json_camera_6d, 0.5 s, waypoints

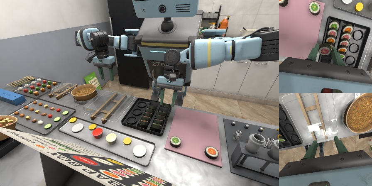R -182 -86 742, 5 84 53, -92 -18 36, 56. L 131 48 620, -8 96 26, -92 -17 35, 42. Base. Camera 1273, -5 -84 -54
{"right": {"position": [-0.182, -0.086, 0.742], "rotation": [-0.399, 0.507, -0.764, -0.916, -0.177, 0.361], "gripper": 0.056}, "left": {"position": [0.131, 0.048, 0.620], "rotation": [-0.385, 0.208, -0.899, -0.919, -0.172, 0.354], "gripper": 0.042}, "base": [0.000, 0.000, 0.000]}

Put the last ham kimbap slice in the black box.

{"right": {"position": [-0.183, -0.086, 0.742], "rotation": [-0.399, 0.506, -0.764, -0.916, -0.177, 0.361], "gripper": 0.056}, "left": {"position": [0.121, 0.032, 0.646], "rotation": [-0.375, 0.123, -0.919, -0.920, -0.175, 0.352], "gripper": 0.041}, "base": [0.000, 0.000, 0.000]}
